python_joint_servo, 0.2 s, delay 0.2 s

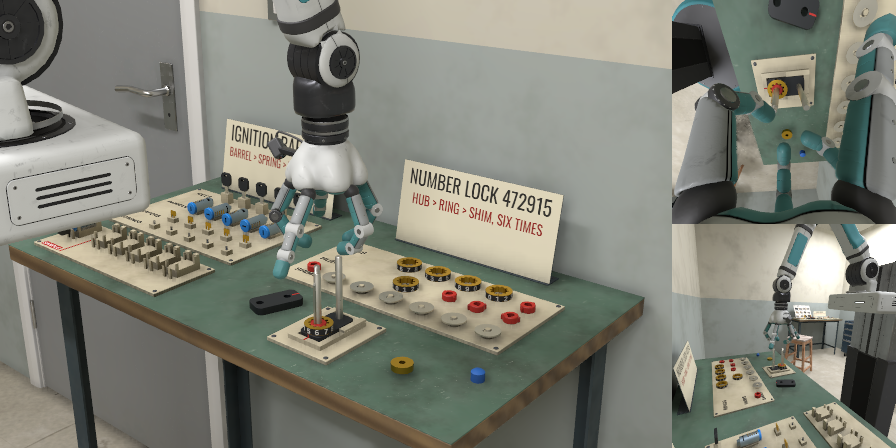R joints -1 33 126 0 20 50, 468 10 130, 1 0 -100, 65 -76 1, 42, tips 0 -29 132, 110 -36 132, 17 23 132, -17 23 132, -112 -36 130. Torso joints 869. Base. Camera -225 -894 593, 58 74 -35, 78 -62 -1
arm.servo_j([-0.020, 0.574, 2.202, 0.002, 0.357, 0.881])
arm.gripper.move(0.042)
arm.move_thumb(0.000, -0.029, 0.132)
arm.move_index(0.110, -0.036, 0.132)
arm.move_middle(0.017, 0.023, 0.132)
arm.move_ring(-0.017, 0.023, 0.132)
arm.move_little(-0.112, -0.036, 0.130)
torso.move(0.869)
base.move(0.000, 0.000, 0.000)

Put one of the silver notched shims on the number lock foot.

arm.servo_j([0.055, 0.660, 2.009, 0.008, 0.468, 0.209])
arm.gripper.move(0.039)
arm.move_thumb(0.000, -0.028, 0.131)
arm.move_index(0.111, -0.036, 0.131)
arm.move_middle(0.015, 0.020, 0.131)
arm.move_ring(-0.015, 0.021, 0.131)
arm.move_little(-0.110, -0.036, 0.132)
